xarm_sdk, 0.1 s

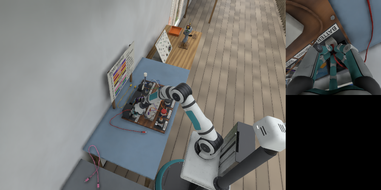R 662 -222 875, 41 0 -91, 91 2 41, 19, tips 0 -18 147, 16 -6 147, 10 14 147, -10 13 147, -16 -5 146. Base. Camera 299 633 2196, 22 -62 -76, -93 -38 4
arm.set_servo_cartesian([662.2, -222.3, 874.7, 155.5, 0.1, 90.9])
arm.set_gripper_position(101)
arm.move_thumb(0.0, -18.1, 147.0)
arm.move_index(16.2, -5.5, 146.5)
arm.move_middle(10.1, 14.0, 146.5)
arm.move_ring(-10.2, 13.4, 146.7)
arm.move_little(-16.0, -5.2, 146.4)
base.move(0.0, 0.0, 0.0)

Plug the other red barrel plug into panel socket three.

arm.set_servo_cartesian([661.4, -222.6, 879.3, 155.0, 0.2, 90.9])
arm.set_gripper_position(140)
arm.move_thumb(0.0, -21.5, 146.6)
arm.move_index(20.8, -7.1, 146.2)
arm.move_middle(12.4, 17.2, 146.4)
arm.move_ring(-12.2, 17.3, 146.4)
arm.move_little(-20.6, -6.5, 146.1)
base.move(0.1, 0.0, 0.0)
